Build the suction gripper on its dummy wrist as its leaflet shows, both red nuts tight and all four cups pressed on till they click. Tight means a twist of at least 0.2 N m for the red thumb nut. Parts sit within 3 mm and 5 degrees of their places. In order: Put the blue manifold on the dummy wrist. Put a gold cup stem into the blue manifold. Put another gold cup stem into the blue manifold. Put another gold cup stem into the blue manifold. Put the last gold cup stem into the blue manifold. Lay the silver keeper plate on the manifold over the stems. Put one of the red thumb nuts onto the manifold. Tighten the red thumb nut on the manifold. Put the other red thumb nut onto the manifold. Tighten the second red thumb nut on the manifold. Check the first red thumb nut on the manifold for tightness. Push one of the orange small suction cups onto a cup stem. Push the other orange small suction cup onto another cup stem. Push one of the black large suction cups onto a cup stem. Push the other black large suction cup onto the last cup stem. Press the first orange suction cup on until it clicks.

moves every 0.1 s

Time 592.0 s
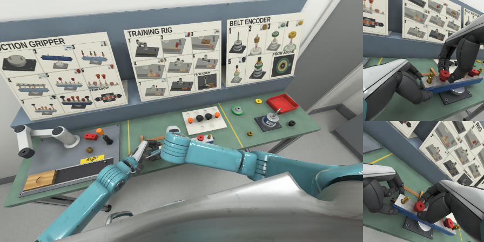C554 R491635315500600500496500600018t508531624i522566626m504561625e563606281 L478644312576562520525500403017t515475624i514431625m506455563e410607217 E486554

R497500499500497500500t501498500i500502500m500502500
R498500499500490500500t501498500i500502500m500503500
R498500499500483501500t502494500i500505500m500506500
R499500499500479500500t505494500m500507500e521491511
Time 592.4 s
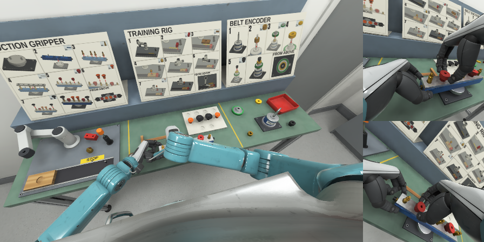C554 R491634315500600500483500598025t509527624i522569626m504565625e566605283 L479644312576562520525500403017t515475624i514431625m506455563e410607217 E486554

R500500500500478500500t505496501i499501500m500507501
R501500500500476500500t504499501m500503501
R500499500499476500500
R500499500499484500500t502500500m500499500
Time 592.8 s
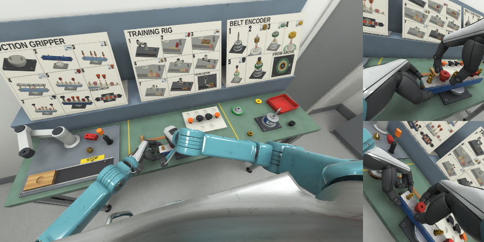C554 R491635315501600500450500587032t514524625i521570626m504571626e575600288 L478644312576562520525500403017t515475624i514431625m506455563e410607217 E486554

Rt501500500
hold
hold
Rt500506500i500494500m500494500
R499501499
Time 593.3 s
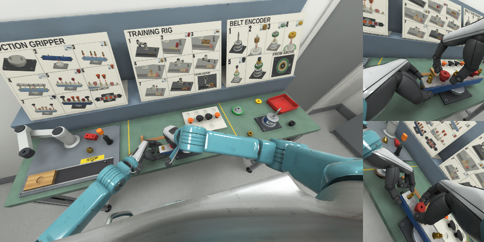C554 R491634315500600500445500584030t515524625i521569626m504569626e576599288 L479644312576562520525500403017t515475624i514431625m506455563e410607217 E486554

Ri500494500m500494500
Rt500501500i500498500
R500500500t502514496i500490497m500496498
R500500500500503500500t503527490i499482493m500492496
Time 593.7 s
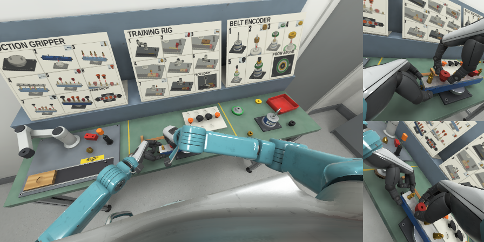C554 R490635315500600500446500584021t515529624i521564626m504564625e576599288 L479644312576562520525500403017t515475624i514431625m506455563e410607217 E486554

R500500500500515500500t504533486i499478491m500490495
R500500501500528500500t504530488i499480492
R500499501501534500500t505530488i499480492m501489496e470513487
R501499501501532500500t507529488i498481493
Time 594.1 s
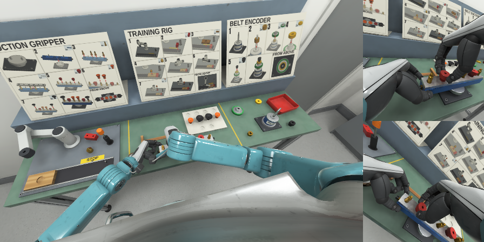C554 R490635315500600500483500598018t510531624i523562625m504565625e567604284 L479644312576562520525500403017t515475624i514431625m506455563e410607217 E486554

R501499501500520500500t509528489i498482493
R501499501500508499500t511526491i498485495m500489496
Rt513524492i498487495
Rt514522493i497488496m500490496
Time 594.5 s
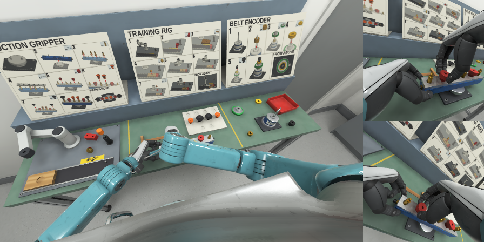C554 R490635315500600500495500600018t508531624i523561625m503565625e562605282 L479644312576562520525500403017t515475624i514431625m506455563e410607217 E486554

R501500500500500500500t510516495i497491497m501493497
Rt503506499i499497499m501498499
R502499501t494500499i501500500m500501500
Rt493499499i501501500m500501500
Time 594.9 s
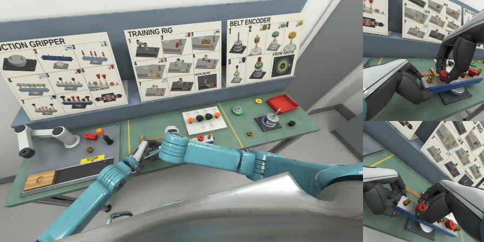C554 R490635315500600500495500600021t512528624i523562625m504566626e562606282 L479644312576562520525500403017t515475624i514431625m506455563e410607217 E486554

Rt494499499i501502500m500502500
R501500500t497499500i500502500m500502500
Rt500495500i500506500m500505500
Rt504494501i499508500
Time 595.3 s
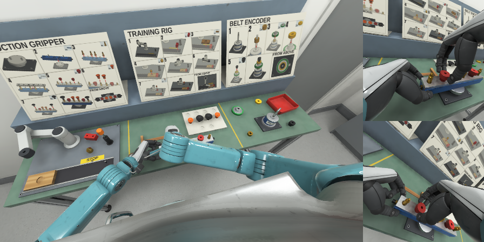C554 R490634315500600500495500600029t508525624i524567625m504570626e562605282 L479644312576562520525500403017t515475624i514431625m506455563e410607217 E486554

Rt506496501i498506500m500502500
Rt505499500
Rt503500500
hold
Rt501500500
hold
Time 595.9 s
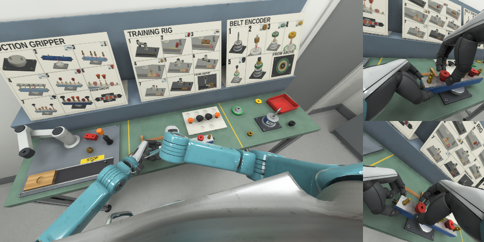C554 R490634315500600500495500600034t514522624i522571625m504571626e562605282 L479644312576562520525500403017t515475624i514431625m506455563e410607217 E486554

R500498500
R500490500
R502482500500499500500
R512483502500493500500
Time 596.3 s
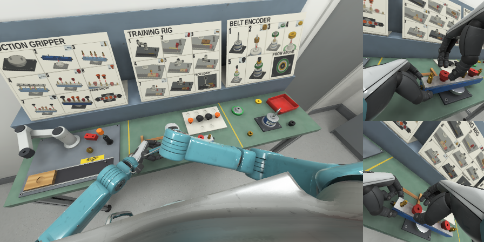C554 R491629315500600500493500600034t514523624i522571625m504571626e562605283 L479644312576562520525500403017t515475624i514431625m506455563e410607217 E486554

R523490505500486500500
R529496507500483500500
R531499507500482500500e550484507
R530500507500482500500
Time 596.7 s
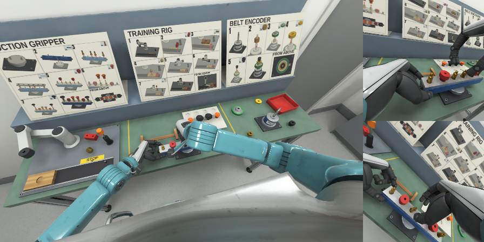C554 R503627318500600501468500595034t514523624i522571625m504571626e579600286 L479644312576562520525500403017t515475624i514431625m506455563e410607217 E486554

R530499508500482500500
R531499507499481500500
R530501507499482500500
R528504506500483500500
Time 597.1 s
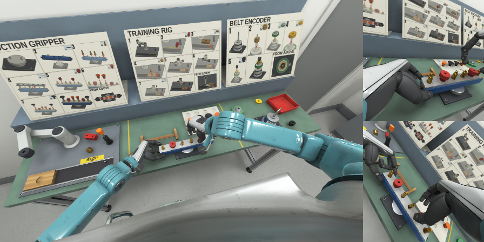C554 R516628321500600500443500582034t514523624i522571625m504571626e599589285 L478644312576562520525500403017t515475624i514431625m506455563e410607217 E486554

R525507505500485500500
R515511504500491500500
R505513502
R501512500
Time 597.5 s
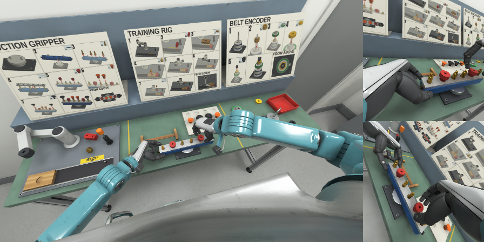C554 R522632322500600500434500575034t514523624i522571625m504571626e608582283 L479644312576562520525500403017t515475624i514431625m506455563e410607217 E486554

R500508500
R500504500
R500502500
hold
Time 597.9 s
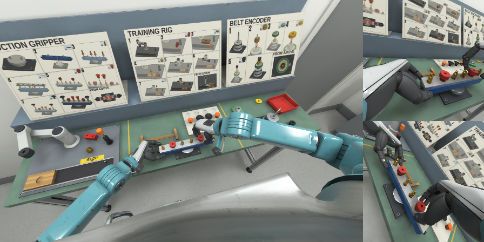C554 R522634322500600500434500575034t514523624i522571625m504571626e608583283 L479644312576562520525500403017t515475624i514431625m506455563e410607217 E486554

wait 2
R499500500t501506500i499495500m500494500
R498500500t501510500i499490500
R498500500t500505500i500495500m500494500
Rt500504500i500501500m500494500
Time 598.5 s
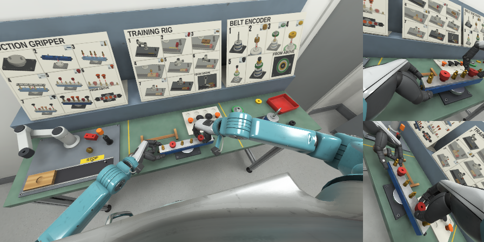C554 R521634323500600500434500576023t515529625i521566626m504566626e607584283 L479644312576562520525500403017t515475624i514431625m506455563e410607217 E486554

Rt500505499i500494499m500497499
R500500499500503500500t502519494i499486496m501494497
R500500499500513500500t502521493i499484495m501493496
R500500499500523501500
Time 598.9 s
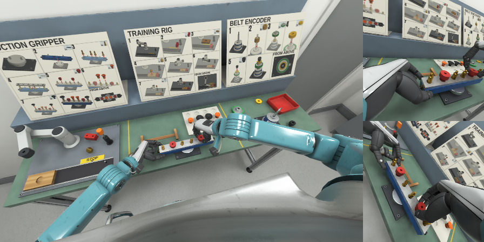C554 R521634322500600500441500581020t515531624i521565626m504565626e606586282 L479644312576562520525500403017t515475624i514431625m506455563e410607217 E486554

R500500500500528500500t503522492i499484495m500491496
R500500500500529500500t505524491i499483494m500490496e477522494
R500500501500530500500t507527489i499482493m500489495
R501500500500528499500i499481493
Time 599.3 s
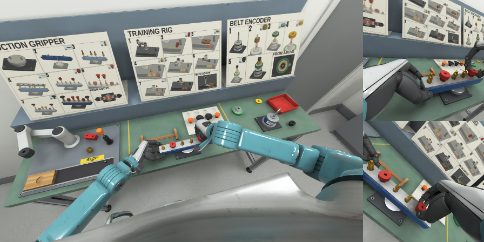C554 R521634322499600500479500598019t512531624i522564625m504565625e597595279 L479644312576562520525500403017t515475624i514431625m506455563e410607217 E486554

R501500500500518499500i499482494m501489496
Ri498483494
Rt510525490
hold
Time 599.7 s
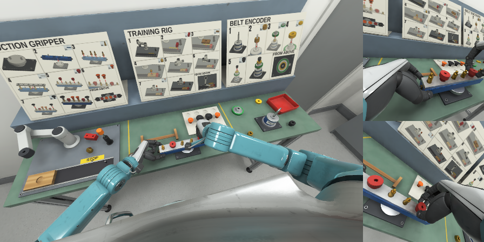C554 R521634322500600500495500600018t511531624i523563625m504566625e592599278 L479644312576562520525500403017t515475624i514431625m506455563e410607217 E486554

Rt508518494i498489496m500492497
Rt503506499i499496499m500497499
Rt499500500i500501500m500501500
Rt500499500i500501500m500502500
R501500500t500499500i500502500m500502500
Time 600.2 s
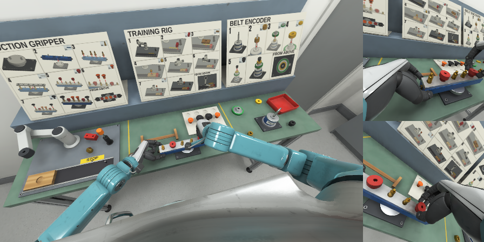C554 R521634323500600500495500600023t510529624i523566626m504567625e592599278 L479644312576562520525500403017t515475624i514431625m506455563e410607217 E486554

Rt501498500i500502500m500502500
Rt501494500i500505500m500505500
Rt503488500i499511500m500510500
Rt503487501i499512500m500511500
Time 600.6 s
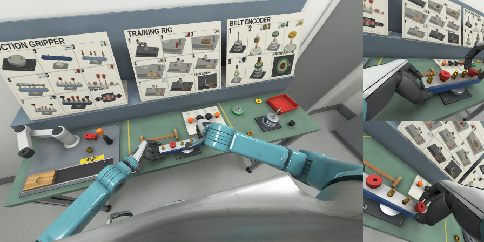C554 R521634323500600500495500600038t512521624i522574626m504574626e592599278 L479644312576562520525500403017t515475624i514431625m506455563e410607217 E486554

Rm500507500
Rt502495500i499503500
hold
hold
hold
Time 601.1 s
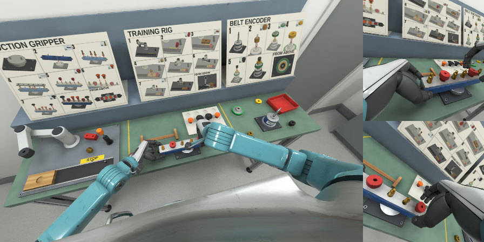C554 R521634323500600500495500600051t515514624i521579626m504579626e592599278 L479644312576562520525500403017t515475624i514431625m506455563e410607217 E486554

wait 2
R500499500
hold
R500498500
R501490500500500501500
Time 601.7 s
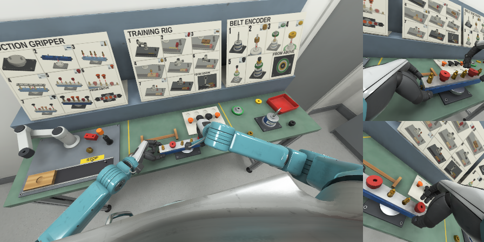C554 R521633323500600500495500600051t515514624i521579626m504579626e592598278 L479644312576562520525500403017t515475624i514431625m506455563e410607217 E486554

R504482500500500503500
R511483502500500509500
R517488503499500514500e536480490
R518492503499500515500e539476488
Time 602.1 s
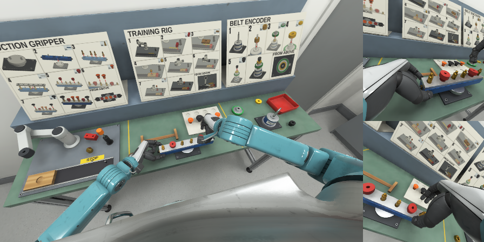C554 R526627324485599499495500600051t515514624i521579626m504579626e601594276 L479644312576562520525500403017t515475624i514431625m506455563e410607217 E486554

R515494503500500513500
R509496502500500508500
hold
hold
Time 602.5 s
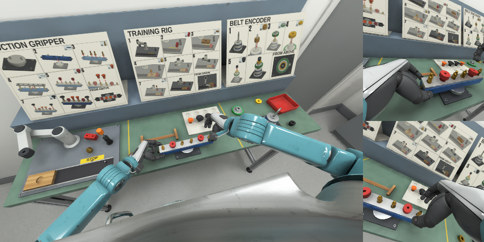C554 R529625324476597499495500600051t515514624i521579626m504579626e610587273 L479644312576562520525500403017t515475624i514431625m506455563e410607217 E486554

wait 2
Rt500497501i499504501m500496498
Rt500490501i498513501m500479487
Rt500481500i496521499m501467468
Rt500478498i495521497m502472458
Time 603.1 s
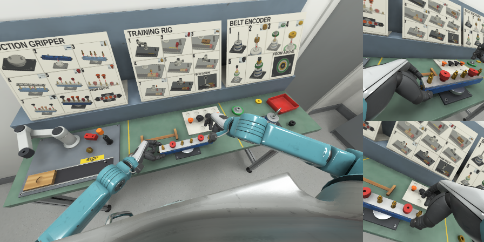C554 R528625324476597499495500600056t515505625i519592627m504558612e610587273 L479644312576562520525500403017t515475624i514431625m506455563e410607217 E486554

Rt500483498i496514497m502485467
Rm501495483
Rm500498493
Rm500500495
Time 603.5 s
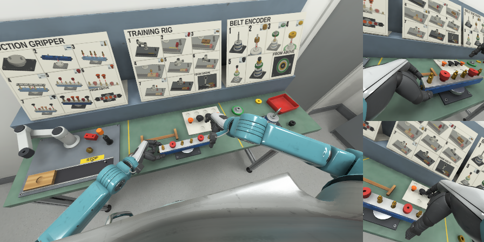C554 R528625324476597499495500600072t515488623i515606624m506543579e610587273 L479644312576562520525500403017t515475624i514431625m506455563e410607217 E486554

Rm500501496
Re493511490
Rm500500499e486522479
Re481526474
